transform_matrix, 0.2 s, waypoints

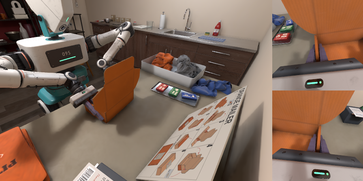R 521 -85 27, 82 6 -56, 6 -100 -1, 15. L 509 141 28, 83 3 -56, 5 -100 1, 15. Base. Camera 904 -347 495, -48 67 -57, 81 59 2
right matrix: 0.564 0.061 0.824 0.521 0.028 -0.998 0.055 -0.085 0.825 -0.008 -0.564 0.027; gripper: 0.015
left matrix: 0.561 0.046 0.826 0.509 0.031 -0.999 0.034 0.141 0.827 0.006 -0.562 0.028; gripper: 0.015
base: 0.000 0.000 0.000

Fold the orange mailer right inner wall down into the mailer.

right matrix: 0.527 0.044 0.849 0.523 0.026 -0.999 0.036 -0.086 0.849 0.003 -0.528 0.018; gripper: 0.011
left matrix: 0.530 0.045 0.847 0.512 0.025 -0.999 0.038 0.143 0.848 0.001 -0.530 0.018; gripper: 0.012
